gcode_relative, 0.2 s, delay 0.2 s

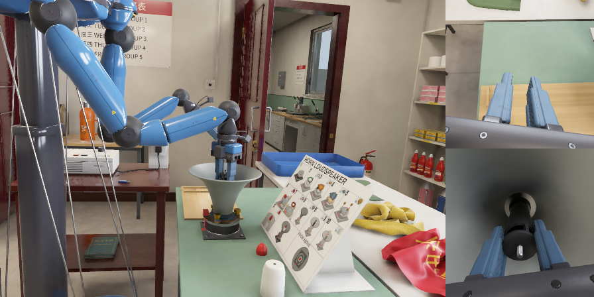R 541 -11 186, 0 0 -100, 83 -56 0, 38. L 462 352 276, 70 14 -70, 9 -99 -11, 22. Base. Camera 641 -1115 493, -10 98 -18, 99 11 5

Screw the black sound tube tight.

T1 G91 G1 X0.9 Y0.2 Z0.0 A0.1 B0.1 C-3.6 S31.2
